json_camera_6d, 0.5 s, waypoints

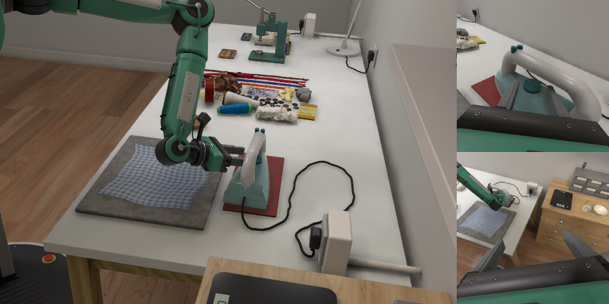R -480 -129 772, 77 50 39, 26 31 -91, 110. L 43 11 1288, 87 7 49, 40 47 -78, 52. Camera 759, 4 -86 -50
{"right": {"position": [-0.480, -0.129, 0.772], "rotation": [0.581, -0.806, -0.108, 0.260, 0.311, -0.914], "gripper": 0.110}, "left": {"position": [0.043, 0.011, 1.288], "rotation": [0.287, -0.878, -0.384, 0.403, 0.474, -0.783], "gripper": 0.052}}

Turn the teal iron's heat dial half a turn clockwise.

{"right": {"position": [-0.480, -0.130, 0.772], "rotation": [0.580, -0.807, -0.108, 0.260, 0.310, -0.915], "gripper": 0.110}, "left": {"position": [0.067, 0.013, 1.300], "rotation": [0.287, -0.878, -0.382, 0.411, 0.473, -0.779], "gripper": 0.052}}
